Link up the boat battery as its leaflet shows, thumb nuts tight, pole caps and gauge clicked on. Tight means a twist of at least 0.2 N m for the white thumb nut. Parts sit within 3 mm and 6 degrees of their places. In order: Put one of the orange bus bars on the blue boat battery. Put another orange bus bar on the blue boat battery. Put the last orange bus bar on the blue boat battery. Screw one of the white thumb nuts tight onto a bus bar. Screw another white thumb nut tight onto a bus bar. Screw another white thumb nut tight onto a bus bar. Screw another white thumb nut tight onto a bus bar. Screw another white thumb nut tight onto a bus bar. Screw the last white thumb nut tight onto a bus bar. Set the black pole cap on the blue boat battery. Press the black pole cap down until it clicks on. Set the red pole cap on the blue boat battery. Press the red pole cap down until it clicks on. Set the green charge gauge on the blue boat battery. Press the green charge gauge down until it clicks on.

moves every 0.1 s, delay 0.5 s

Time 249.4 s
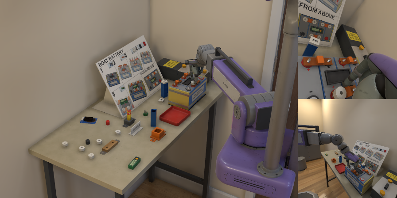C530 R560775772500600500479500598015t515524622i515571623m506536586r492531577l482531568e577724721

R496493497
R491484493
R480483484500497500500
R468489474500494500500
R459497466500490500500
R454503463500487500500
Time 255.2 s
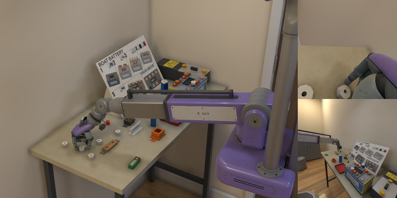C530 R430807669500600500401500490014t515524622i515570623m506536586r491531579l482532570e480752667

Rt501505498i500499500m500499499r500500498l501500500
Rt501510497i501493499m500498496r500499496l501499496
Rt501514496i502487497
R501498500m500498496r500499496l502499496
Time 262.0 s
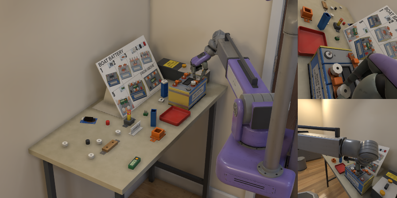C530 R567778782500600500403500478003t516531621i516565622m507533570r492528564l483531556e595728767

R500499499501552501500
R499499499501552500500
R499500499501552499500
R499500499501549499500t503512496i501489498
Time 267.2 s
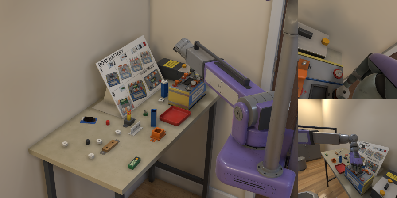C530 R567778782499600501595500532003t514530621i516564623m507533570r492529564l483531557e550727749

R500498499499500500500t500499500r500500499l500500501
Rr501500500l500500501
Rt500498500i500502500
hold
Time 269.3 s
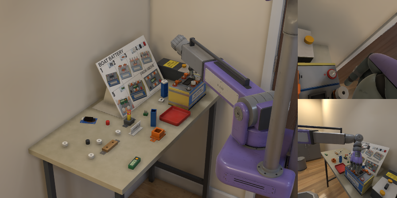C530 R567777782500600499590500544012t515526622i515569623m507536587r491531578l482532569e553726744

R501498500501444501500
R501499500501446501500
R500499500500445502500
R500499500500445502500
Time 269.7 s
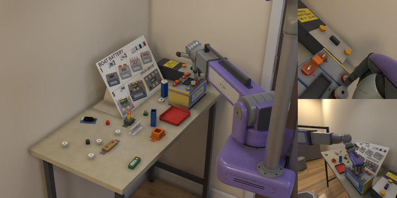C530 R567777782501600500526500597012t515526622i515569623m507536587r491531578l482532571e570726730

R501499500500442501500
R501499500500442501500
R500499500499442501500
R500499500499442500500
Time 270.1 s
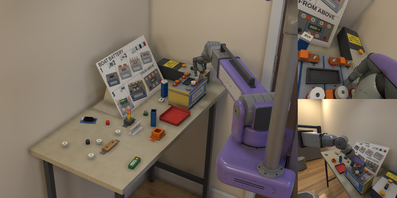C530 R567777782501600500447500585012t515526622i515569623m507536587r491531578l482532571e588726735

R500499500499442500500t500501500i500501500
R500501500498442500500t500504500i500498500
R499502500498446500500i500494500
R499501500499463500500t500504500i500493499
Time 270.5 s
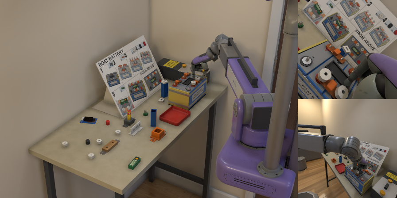C530 R567777782500600501401500515012t515526622i515569623m507536587r491531578l482532571e596726756

R500499499499482500500t500504500i500497500
R500499498499492499500t500501500i500499500
R500499499499500499500t501506498i501494499m500499498r500499497l501500498
R500499499500523500500t502511496i502488498m500498496r500499496l502499496
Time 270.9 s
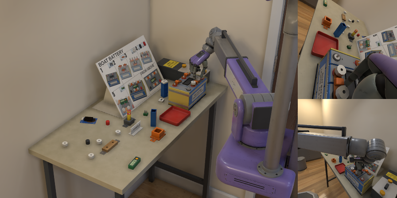C530 R567777782500600501423500436009t515529622i515568623m507536587r491531578l482532571e589727777

R500499499500546501500t502513495i502488497m500498496r500499496
R501499499500556501500t501513496i501487497m500498496r500499496l502499496
R501499499500559500500t502514496i502487497m500498496r500499496l502500496
R500499499501559500500t502513496m500498496r500499496l501499496
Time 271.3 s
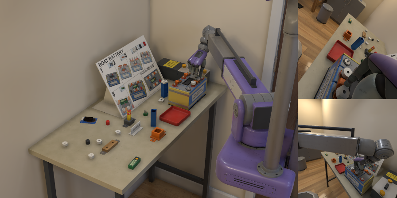C530 R567777782500600500434500425007t515530622i515566623m507536587r491531578l482532570e585727781

R500499499501559501500m500499496r500499496l501499496
R500498499501558501500m500499496r500499496l501499496
R499498499502559500500m500499496r500499496
R499498500502558500500i501486497m500499496r500499496
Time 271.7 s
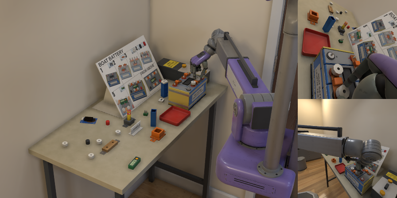C530 R567778782500600499400500491003t514531621i515565623m507534581r492530574l483531565e596727764

R500498500502556500500m500499496r500499496l500501499
R500499500502555500500
R500499500501555499500m500500497r500500496l500501499
R499499500501556499500
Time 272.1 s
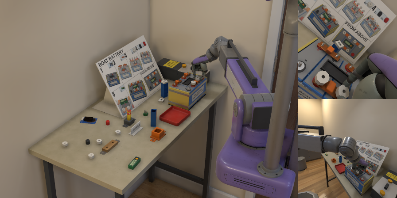C530 R567777782500600499430500571003t515531621i516565623m507532577r492529569l484530560e592727740

R499499499501557499500t507514496i501488497m500501498l500501499
R499499499500559499500t512514496m500501498
R497499500500559499500
R496498501500560499500t516513497r500501498
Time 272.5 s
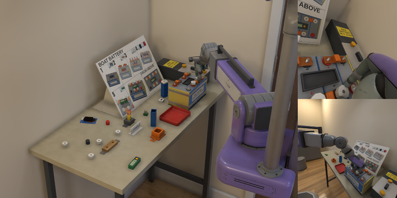C530 R567778782499600500505500600003t511531621i516564623m507531573r492528566l483530558e576727730

R496499502500559499500t508510497i502489497
R497499504500559500500
R498500505500558500500i501489498
R499499504499541500500t504504499i501495499
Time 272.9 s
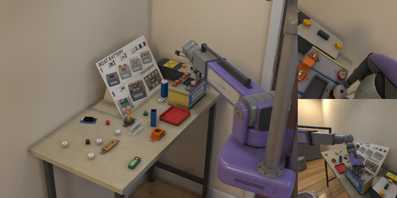C530 R568778781500600500579500561000t508534620i516562622m507532570r492528565l483531556e557727738

R500497504t502499501i500499500r500500501
Rt502498501i500499500r500500501
Rt503498501i500500499r500499500
Rt503498500i500501500r500500499
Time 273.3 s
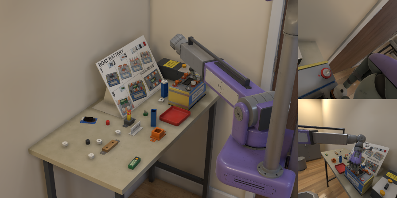C530 R567778781500600501598501479000t507535620i516563622m507533570r492529564l483531556e548727760

Rt503498500i500501500r500500499
Rt503497500i500501500
R500499500500483499500i500501500
R500498499500460499500
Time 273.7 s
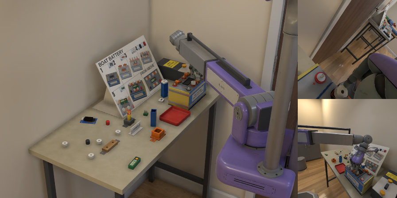C530 R567777782500600500594500465001t506533621i515565623m507533570r492529565l483531556e549726765

R500497498500447500500
R500497498501443500500m500500502r500500501l500500501
R500498498501442500500t501499500m500500503r500500503l500500502
R501499499501443500500t503497500i500501500m500499507r499501505l500500508
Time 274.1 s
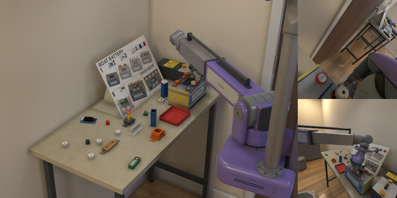C530 R567777782500600500597500474005t509530621i515567623m507533570r492529565l483531556e548727763

R501499500502443500500t504497501m500502510r499501505l500499508
R501499499502442500500i500501500m500502506l500500506
R500498499501443501500t502499501m500501504r500501503l500500505
R500498500501444501500i500501500m499501503r500501503l500500504
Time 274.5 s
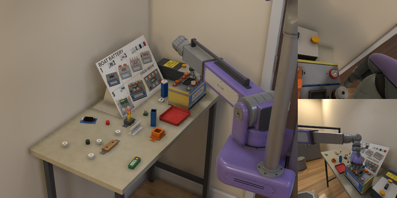C530 R567777782500600499585500553006t510529621i515567623m507533571r492529566l483531557e555726741

R501498500502445501500t501499500r500501503l500500504
R501499499501445501500m500501503r500501503
R501499500500445501500m500501503r499501503l500501502
R500499500500444501500m500501503l500501502
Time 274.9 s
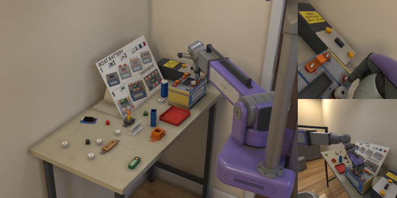C530 R567777782501600500515500599010t514526622i515568623m507534580r492530572l482531564e573726730

R500499500500442501500m500501503
R500499500499442501500m500501503l500501502
R500499500499442501500m500501502
R500499500499442501500
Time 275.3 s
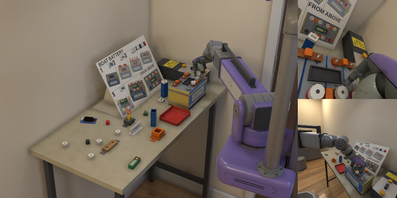C530 R567777782501600500438500579012t515525622i515569623m507535583r492531577l482531568e590726737

R500500500499443500500t500504500
R500501500499443499500t501505500i500497500
R499501499499454499500t500505500i500494500
R499500499499473500500t500504500i500494500
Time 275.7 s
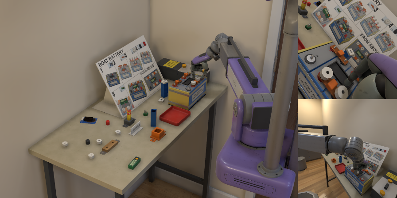C530 R567777782500600501400500504013t515525622i515569623m506536587r491532578l482532570e596726759

R500500499499487500500t500501500i500502500
R501500499499495500500t500506498i500498500m500500498r501499498l501500499
R500500499499511500500t501511496i502492498m500498496r501499496l502499497
R500499499500536500500t501512496i502488498m500498496l502499496
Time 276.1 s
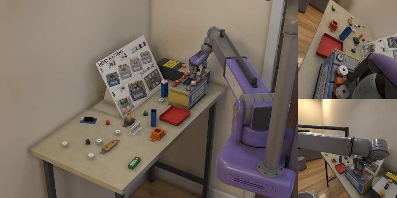C530 R567777782500600501427501432008t515530622i515567623m506536587r491532578l482532570e587727778

R500499499500552500500t501514496i502488498m500498496r500499496l502499496
R500499499500557501500t502513496i501487497m500498496r500499496l502499496
R500499499501558501500m500498496r500499496l501499496
R499499499501559500500m500499496r500499496l501499496
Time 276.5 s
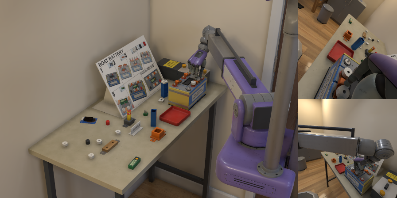C530 R567778782500600500430500428005t515531622i515566623m506536585r492531577l482531569e587727780

R499499499501559500500t503513496m500499496r500499496
R499498500502559501500m500499496r500499496l500500498
R499498500502559501500i501489498m500499496r500499496
R500498500502558500500m500499496r500499496l500501499
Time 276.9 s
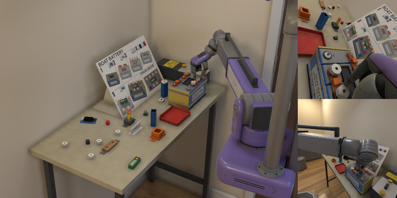C530 R567778782500600499400500502003t514532621i516565623m506533580r492530573l484530563e596727761

R500498500502556499500
R500498501502554499500m500500497r500500496l501501499
R500499501501554500500
R499499500501556500500t505514495m500501498l500501499
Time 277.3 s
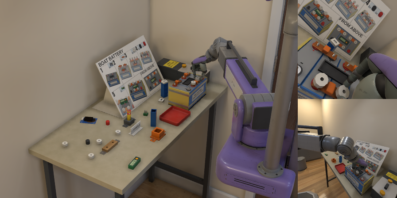C530 R567778782499600499438500578003t515531622i516565623m507532576r492529569l483529560e590727738

R499499500501558499500
R498499500500559499500t513517495i502487497m500501498r499500497
R497499501500560499500t515515497i501489498
R496499502500559499500t509510498i501492498
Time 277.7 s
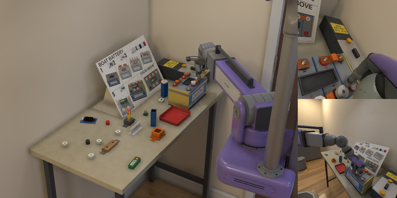C530 R567778782499600500515500599002t510531622i516565623m507532572r492528566l484530558e574727730

R497500503500559499500t508508499i501493499
R498500504500559500500t508506499i501495499m500500501r500501499
R498500504499552500500t505504499i500497499r500501500
R499499504499529500500t502501500i500499500r500500499
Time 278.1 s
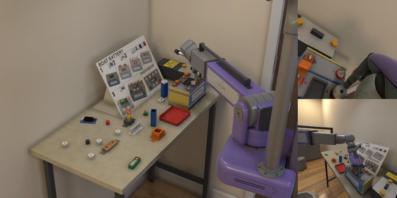C530 R568777781500600500585500552000t508535621i516562622m507533570r492528564l483531557e555727740

Rt501500500i500499500m500500499r500499500l500500499
R501498502t502498500i500499500m500500499l500500499
Ri500499500l501500500
Rt503498500i500501500l500500501
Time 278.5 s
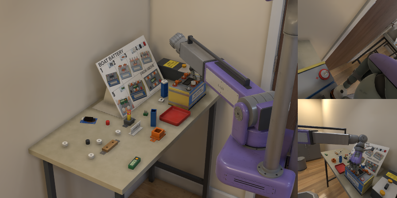C530 R566777781500600500596500471000t507535621i515564622m507533571r492529564l483531557e548727762

Rt503496500i500503500
R500499501500497500500t506492501i500506500m500500505r500501504l500500502
R500499500500478499500t508491501i499506500m500501507r500501505l500500508
R500498499500457499500t506495501i500503500m500502508l500499508
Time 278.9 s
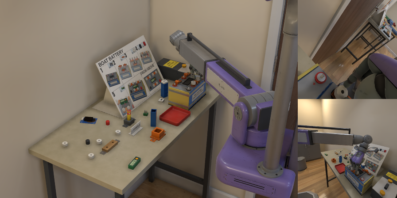C530 R567777782500600500593500464000t505534621i515565623m507533570r492528565l483531556e549727765

R500497498500446499500i500499500m500500508r499501504l500501506
R500497499501442500500t501501500i500499500m500501507r499501503l500501506
R501498499501442500500i500499500m499502507r499501503l500502505
R501499499501442500500r500501503l500501506
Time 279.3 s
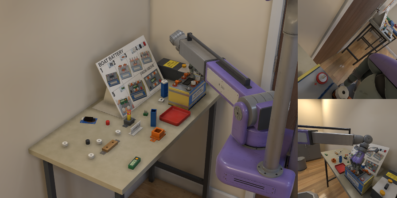C530 R567777782500600500597500477010t511526621i515570623m507533574r492529568l482531559e548727762

R500499499501443500500r500501503l501501504
R501498499502443500500m500501502r500501503l501501502
R501498499502443501500l501501501
R501498500501445501500
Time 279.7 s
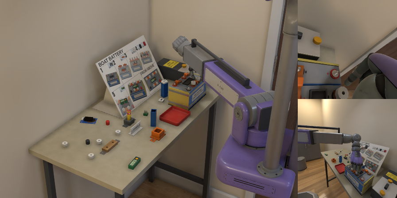C530 R567777782501600499582500557012t514525622i515570623m507534583r491530574l482531567e555726740

R501499500501445501500l500500501
R500499500501445501500
R500499500500443501500
R500499500500443501500
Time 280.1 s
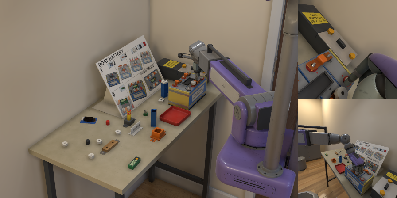C530 R567777782501600500511500599013t514525622i515570623m506536587r491531578l482532570e574726730

R500499500499442501500
R500499500499442501500
R500499500499443501500
R500499500499443501500i500499500
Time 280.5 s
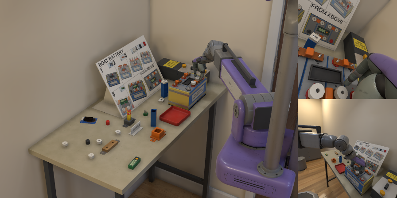C530 R567777782501600501435500576013t514525622i515570623m506536587r491532578l481532570e590726738

R500500500499442500500t501503500i500495499
R500501499499443499500t500504500i500494499
R499501499499457499500
R500500500499477500500t500504500i500504500
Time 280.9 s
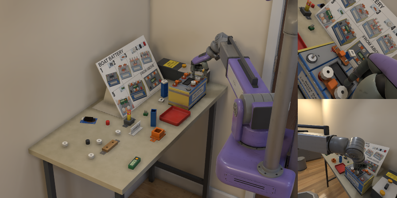C530 R567777782500600501400500500013t514525622i515570623m506536587r491532578l481532570e596726760

R501500499499490500500
Rt500501499i500501500
R500499499499515500500t501506498i501493499m500499497r500499497l501500498
R499499499500540500500t502511496i502488498m500498496r500499496l502499496
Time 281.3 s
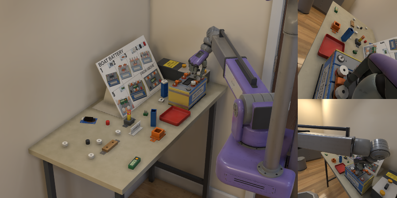C530 R567777782500600501429501430008t515529622i515566622m506536587r491532578l481532570e587727779

R500499499500554500500i502488498m500498496r500499496
R500499499500558501500t502510497i501490498m500498496r500499496l502500496
R500499499501560501500m500498496r500499496l502500496
R500499499501559501500m501499496r500499496
